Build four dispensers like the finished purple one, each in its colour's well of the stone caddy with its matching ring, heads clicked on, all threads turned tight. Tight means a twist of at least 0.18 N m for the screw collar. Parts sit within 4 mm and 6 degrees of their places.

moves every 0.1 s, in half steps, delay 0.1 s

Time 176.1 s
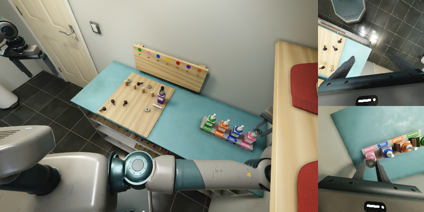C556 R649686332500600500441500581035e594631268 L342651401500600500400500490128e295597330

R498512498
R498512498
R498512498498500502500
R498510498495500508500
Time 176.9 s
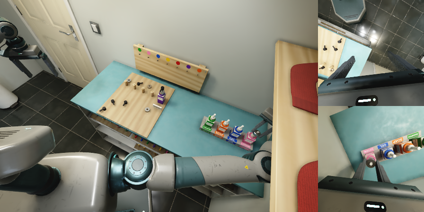C556 R650690332493600495441500581035e594632274 L342651401500600500400500490128e295597330

R498510498491500511500
R496508496
R493506493498500502500
R491502491500500498500
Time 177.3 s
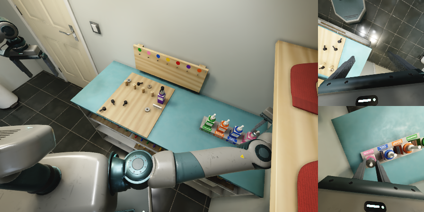C556 R650692332486599490441500581035e594632284 L342651401500600500400500490128e295597330

R493500493507500491500
R494500495514500481500
R496502496518500478500
R496502496518500480500
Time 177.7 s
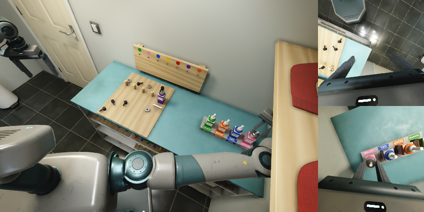C556 R649693332493600493441501581035e594632278 L342651401500600500400500490128e295597330

R496504498
R498506502
R500504502
hold
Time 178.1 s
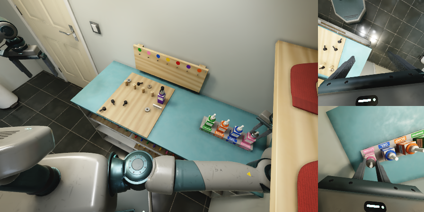C556 R649693332500600500441500581035e594631267 L342651401500600500400500490128e296597330

hold
hold
R498502498500546500500e501508506
R498502498500594500500
R498502498500630500500
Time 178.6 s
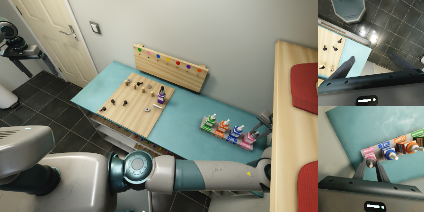C556 R649693332500600500445500584035e594631267 L342651401500600500400500490128e296597330

R498502498500644500500
R500502500500650500500e500506504
R500502500500652500500
R500502500500652500500
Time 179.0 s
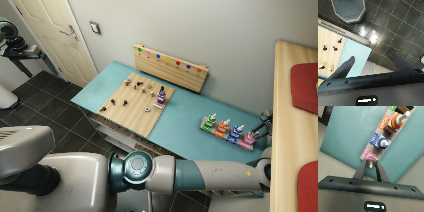C556 R649694332500600500516500599035e594631267 L342651401500600500400500490128e296597330

R500502500500652500500
R500502500500652500500
R500502500500652500500e501504506
R500502498500652500500
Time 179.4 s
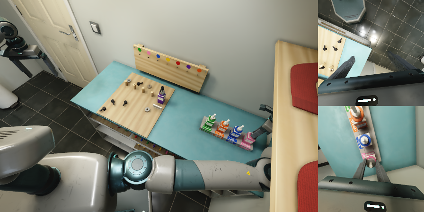C556 R650694332500600500584500554035e594631268 L342651401500600500400500490128e296597330

R500502498500652500500
R502502498500654500500
R502502498498654500500e499500508
R500502498498652500500
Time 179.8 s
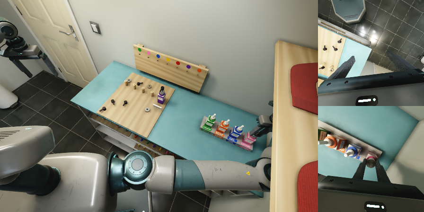C556 R650694332500600500596500474035e594631268 L342651401500600500400500490128e296597330

R500502496498652500500
R500502496500652500500e500504500
R500502496500654500500
R500502496500654500500
